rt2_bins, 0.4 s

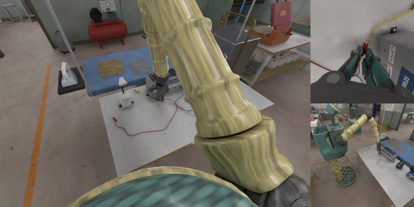R 718 -363 65, 19 -8 -98, 88 -42 21, 11. Base. Head -26 47. Camera 121 -35 737, 61 -30 -73, -44 -90 0

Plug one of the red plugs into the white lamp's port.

0 123 163 135 106 101 76 255 128 128 128 128 128
